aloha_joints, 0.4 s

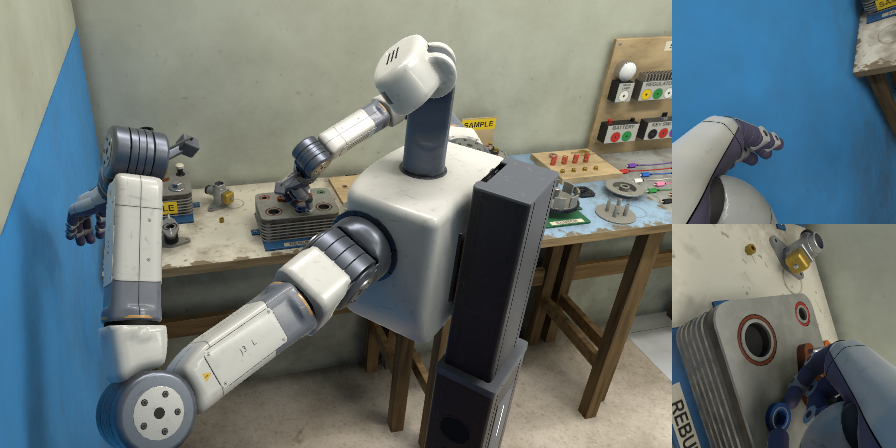R joints 99 48 -112 123 53 -89 82, 491 -236 79, -14 -31 -94, 98 -16 -9, 9, tips 18 29 107, 18 62 107, 7 44 65, -10 42 57, -22 41 52. L joints 24 81 27 127 92 -106 32, 365 389 339, 0 0 -100, -100 4 0, 96, tips 15 12 123, 21 -106 124, 4 -106 125, -13 -107 122, -28 -104 102. Torso joints 654. Base. Camera -361 863 879, 48 -71 -52, -82 -58 3
[0.425, 1.410, 0.471, 2.210, 1.614, -1.845, 0.562, 1.00, 0.015, 0.012, 0.123, 0.021, -0.106, 0.124, 0.004, -0.106, 0.125, -0.013, -0.107, 0.122, -0.028, -0.104, 0.102, 1.726, 0.834, -1.946, 2.142, 0.926, -1.546, 1.428, 0.10, 0.018, 0.029, 0.107, 0.018, 0.062, 0.107, 0.007, 0.044, 0.065, -0.010, 0.042, 0.057, -0.022, 0.041, 0.052, 0.654, 0.000, 0.000, 0.000]

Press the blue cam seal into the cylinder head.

[0.426, 1.419, 0.464, 2.210, 1.618, -1.837, 0.565, 1.00, 0.015, 0.012, 0.123, 0.021, -0.106, 0.124, 0.004, -0.106, 0.125, -0.013, -0.107, 0.122, -0.028, -0.104, 0.102, 1.725, 0.846, -1.949, 2.141, 0.925, -1.540, 1.418, 0.00, 0.018, 0.033, 0.104, 0.018, 0.059, 0.107, 0.007, 0.044, 0.065, -0.010, 0.043, 0.057, -0.022, 0.041, 0.052, 0.653, 0.000, 0.000, 0.000]
